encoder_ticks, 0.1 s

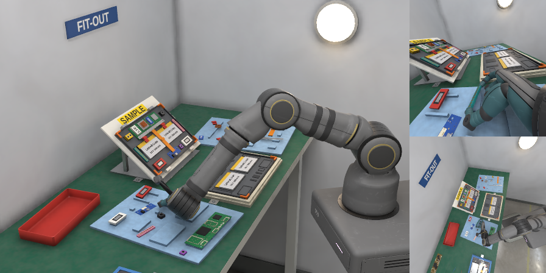R joints 9 58 14 81 101 -79 26, 551 -184 23, 53 -64 -56, -77 -64 0, 35, tips 13 7 95, 13 71 95, 5 37 53. Torso joints 494. Base. Camera 618 1064 764, -12 -90 -41, -99 15 -3
2146,2711,2202,2972,3197,1144,2344,35,13,7,95,13,71,95,5,37,53,494,0,0,2048

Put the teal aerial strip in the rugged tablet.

2146,2716,2201,2972,3195,1146,2349,19,13,12,94,14,65,94,5,37,54,494,0,0,2048
